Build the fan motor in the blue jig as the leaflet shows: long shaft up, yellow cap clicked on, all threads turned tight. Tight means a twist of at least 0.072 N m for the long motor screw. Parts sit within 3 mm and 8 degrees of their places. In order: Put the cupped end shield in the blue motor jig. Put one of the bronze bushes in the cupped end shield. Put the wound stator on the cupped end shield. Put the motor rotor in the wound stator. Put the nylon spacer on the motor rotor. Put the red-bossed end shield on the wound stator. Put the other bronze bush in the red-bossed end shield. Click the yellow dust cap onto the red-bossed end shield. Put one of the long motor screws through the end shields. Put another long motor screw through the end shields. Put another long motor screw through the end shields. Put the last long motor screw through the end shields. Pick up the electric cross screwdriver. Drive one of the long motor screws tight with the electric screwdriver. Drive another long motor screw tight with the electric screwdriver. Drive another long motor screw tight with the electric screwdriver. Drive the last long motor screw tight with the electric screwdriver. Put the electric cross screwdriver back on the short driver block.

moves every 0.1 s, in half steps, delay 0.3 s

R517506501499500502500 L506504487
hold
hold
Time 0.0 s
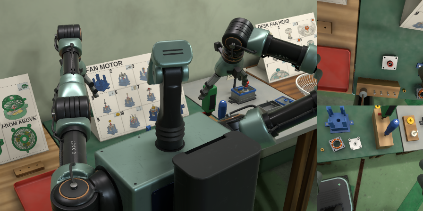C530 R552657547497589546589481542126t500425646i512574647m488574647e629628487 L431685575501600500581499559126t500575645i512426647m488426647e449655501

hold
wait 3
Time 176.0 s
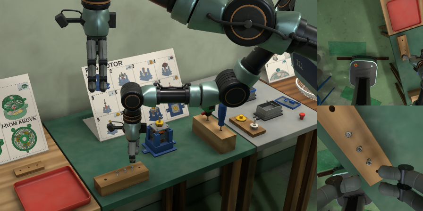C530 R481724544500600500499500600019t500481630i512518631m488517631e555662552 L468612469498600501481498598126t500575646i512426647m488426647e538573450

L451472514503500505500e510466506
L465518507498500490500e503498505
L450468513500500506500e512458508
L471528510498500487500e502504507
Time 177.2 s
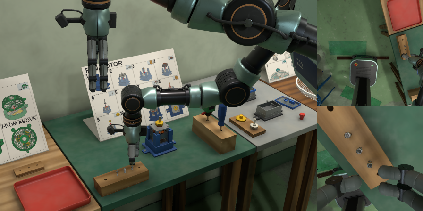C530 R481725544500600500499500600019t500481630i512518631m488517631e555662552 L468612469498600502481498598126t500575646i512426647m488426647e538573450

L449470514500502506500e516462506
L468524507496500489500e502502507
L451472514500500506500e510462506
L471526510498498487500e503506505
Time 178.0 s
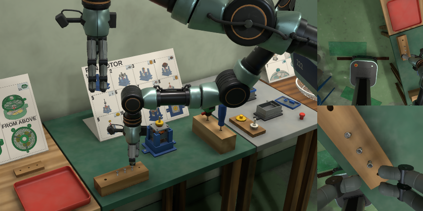C530 R481725544499600500499500600019t500481630i512518631m488517631e555662552 L468612469498600501481498598126t500575646i512426647m488426647e538573450

L450468515500500506500e516460506
L471528510498500487500e503506505
L450470515502500507500e510462506
L469526508499500489500e498504506
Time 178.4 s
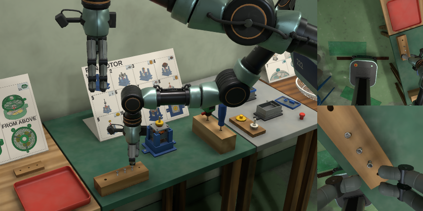C530 R481725544500600500499500600019t500481630i512518631m488517631e555662552 L468612469498600501481498598126t500575646i512426647m488426647e538573450

L449468514502500507500e510460506
R496514502 L461502512498498496500e509470508
R496524502 L464490512e514462509
R495536503
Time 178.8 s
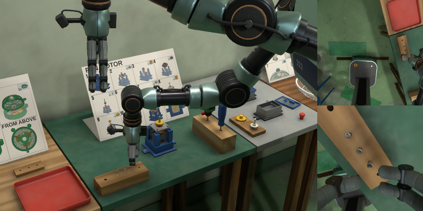C530 R481725544500600500499500600019t500481630i512518631m488517631e555662552 L468612469498600502481498598126t500575646i512426647m488426647e538573450

R490540502
R490540502 L458496512e508478506
R492536501 Le516456506
R492524501 L452466517502502507500
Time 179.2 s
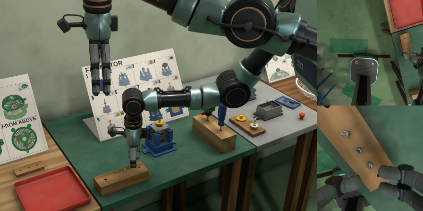C530 R482729544500600500499500600019t500481630i512518631m488517631e554662551 L468610469496600501480498598126t500575646i512426647m488426647e537574450

L467508508498500493500
L465506510500500494500
R490510502 L461502512
hold
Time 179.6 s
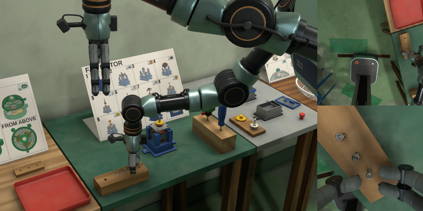C530 R481734544500600500499500600019t500481630i512518631m488517631e554662551 L467607470493600502481497598126t500575646i512426647m488426647e538573450

L460496510
hold
L461492512
L460492513
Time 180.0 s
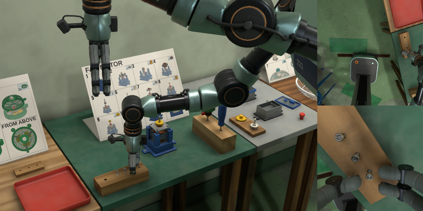C530 R481734544500600500499500600019t500481630i512518631m488517631e554662551 L468610469496600502480497598126t500575646i512426647m488426647e537574450

R493508502
hold
hold
Le506476508
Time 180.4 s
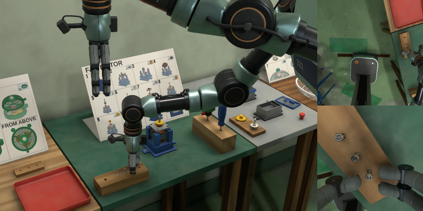C530 R481734544500600500499500600019t500481630i512518631m488517631e554662551 L468610469496600502480497598126t500575646i512426647m488426647e537573450

hold
L458490512e519446508
Rt500506500i500495500m500496500 L469498508500498494500e494544508
Rm500495500 L472508508498498493500
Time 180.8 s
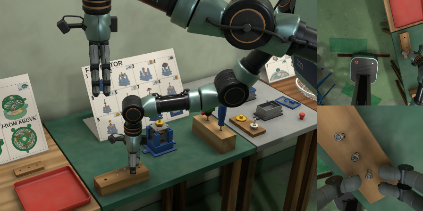C530 R481734544500600500499500600019t500481630i512518631m488517631e554662551 L468611469497600502481497598126t500575646i512426647m488426647e537574450

Rt500506500i500495500m500495500 L465498507498498496500
Rt500504500i500495500m500495500 L462486507
Rt500503500i500495500m500495500 L463494510
Rt500503500i500495500m500495500
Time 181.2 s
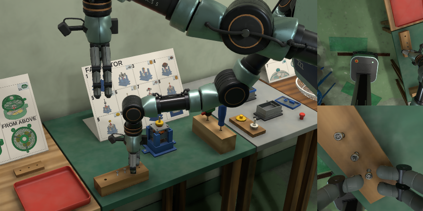C530 R481734544500600500499500600011t500486630i512514631m488514631e554662551 L468611469498600502480498598126t500575646i512426647m488426647e537575450

R493508502t500504500i500494500m500495500 L463494513
Rt500500499i500499499
Rt500501498i500498498m500499499 L458494512
Rt500503497i500497497m500499498
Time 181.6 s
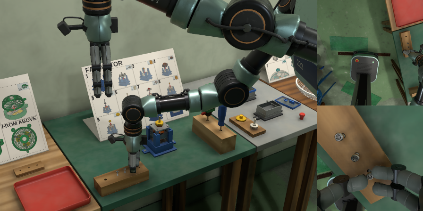C530 R481734544500600500499500600003t500489630i512509631m488509631e554662551 L468611469498600501480498598126t500575646i512426647m488426647e537575450

R493506502 L471514510499502492500
R493490502t500504498i500496498m500498499 L467500511500500497500
R492476501 L456482512500500503500
R492470501m500499500 L460482510
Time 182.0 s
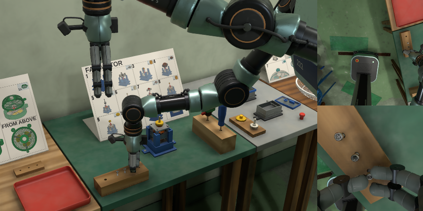C530 R481734544500600500499500600000t500490629i512509631m488506630e554662551 L469611469498600501480498598126t500575646i512426647m488426647e537576450

R495474503t500502499 L468504510
R493488502500500497500
L468506510
L464502512
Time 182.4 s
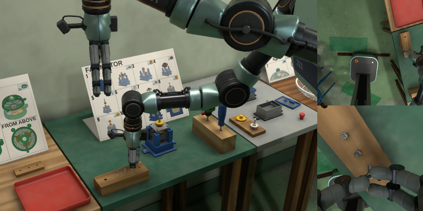C530 R481728544499600500499500600000t500491629i512508630m488505629e555663552 L468610469497600502480497598126t500575646i512426647m488426647e537575449

L470510511498500493500
R493506502 L474512509
L466498513500500497500
L467498511
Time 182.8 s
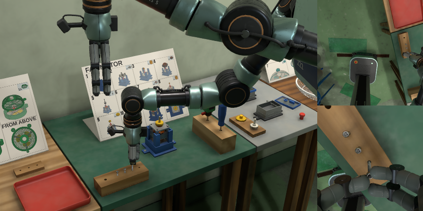C530 R481727544500600500499500600000t500491629i512508630m488505629e554662552 L468610469497600502480498598126t500575646i512426647m488426647e537575449

L465500510
L446456533512508510500
L468506513497502495500
R492508501 L474520499
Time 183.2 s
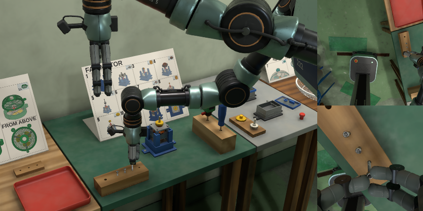C530 R482726544500600500499500600000t500491629i512508630m488505629e555662552 L468610469496600503479497598126t500575646i512426647m488426647e537576449

R487512502 L467518501
R485514503 L459490508
R489514504 L461498512
hold
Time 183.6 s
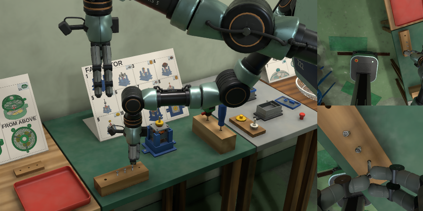C530 R481727544500600500499500600000t500491629i512508630m488505629e554662551 L468610469497600502480498598126t500575645i512426647m488426647e537574449

L467500511500500497500
L466498513500500497500
L460490510
R492498501 L463494510498500499500
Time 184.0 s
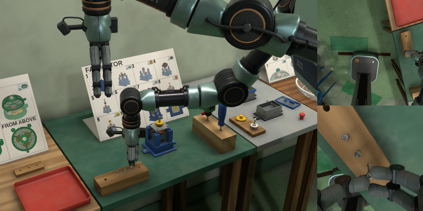C530 R481728544500600500499500600000t500491629i512508631m488505629e553662552 L468611469498600502480498598126t500575646i512426647m488426647e537576450

R493484502 L443450536514508514500
R494474508 L458494512500500500500
R497472519499498502500
R500472537500494503500
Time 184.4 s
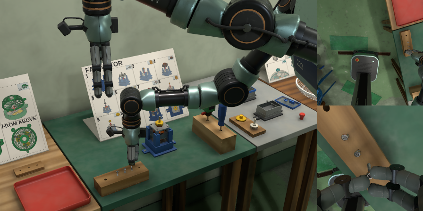C530 R480726544500600500499500600000t500491629i512508631m488505629e554662552 L468611469498600503480497598126t500575646i512426647m488426647e537573449

R503470558500490503500
R506464576500488503500 L463494513
R510462590502484504500
R511464596502482504500
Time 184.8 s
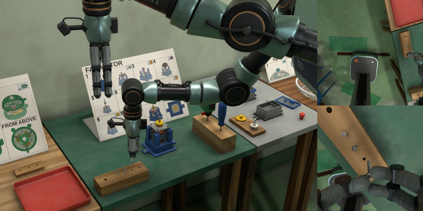C530 R481719549498600500496500600000t500491629i512508631m488505629e557663558 L468611469498600502480497598126t500575645i512426647m488426647e537574449

R511466601502480504500
R513470600502480501500
R514472601502478501500
R520476601503478500500
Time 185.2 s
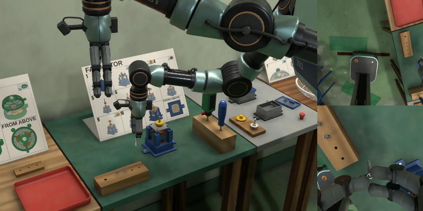C530 R485710568495600501484498599000t500491629i512508631m488505629e562661575 L468611469498600502479497598126t500575645i512426647m488426647e537575449

R526482603501476498500
R536492593500474497500t500502500i500495498
R546504578500472494500
R548516554501476493500
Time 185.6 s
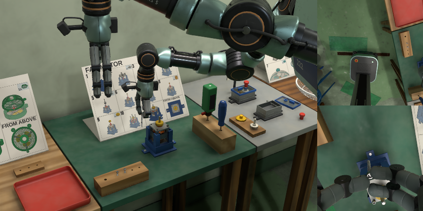C530 R490703588494600502468496595000t500491629i512508631m488505629e568653595 L468611469498600502479497598126t500575645i512426647m488426647e537575449

R538526532500484494500
R521532515498492496500
R504534511
R492528509
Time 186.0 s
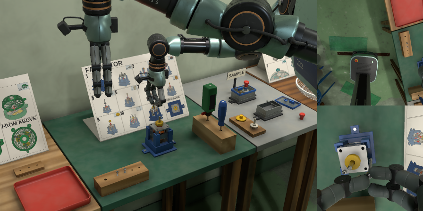C530 R503704601499600500450499586000t500490630i512508631m488505629e577644607 L468611469498600502479498598126t500575645i512426647m488426647e537575449

R489518509
hold
hold
hold
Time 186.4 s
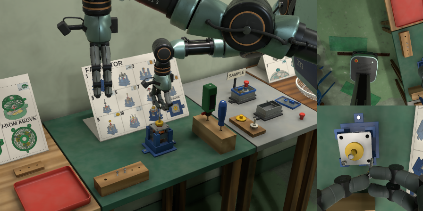C530 R505708601500600499448501586000t500490630i512507631m488505629e578645607 L468611469498600502479497598126t500575645i512426647m488426647e537575449

L461494512
hold
R489506509
R491506511502500501500
